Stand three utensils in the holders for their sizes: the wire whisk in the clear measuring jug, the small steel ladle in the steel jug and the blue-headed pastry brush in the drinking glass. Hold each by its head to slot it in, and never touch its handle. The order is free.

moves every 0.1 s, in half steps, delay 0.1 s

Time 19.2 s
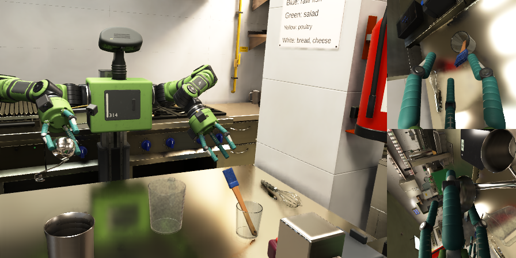C514 R427557443552537423450586507064e342541532 L526577494556567451420529448061e510529589

R569452385470512463500
R565468393470514461500
R559484403470514463500
R546500422476512469500
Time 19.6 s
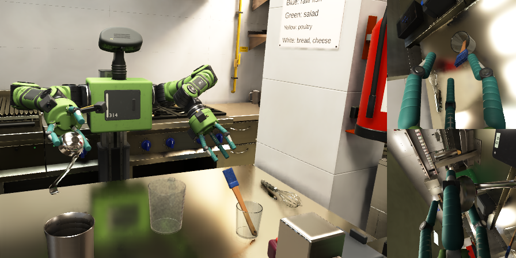C514 R438549425552513416469595495064e360545527 L526577494556567451420529448061e510529589

R531512442483508477500
R516516465
hold
R502506496498502498500
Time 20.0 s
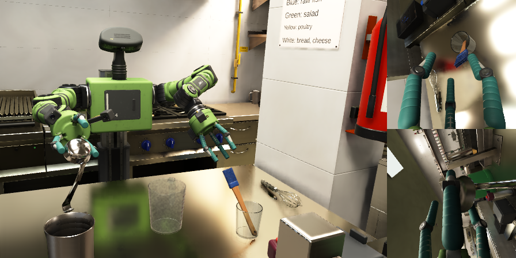C514 R443550416549499413480597488064e379555526 L526577494556567451420529448061e510529589

R500502500
hold
hold
hold
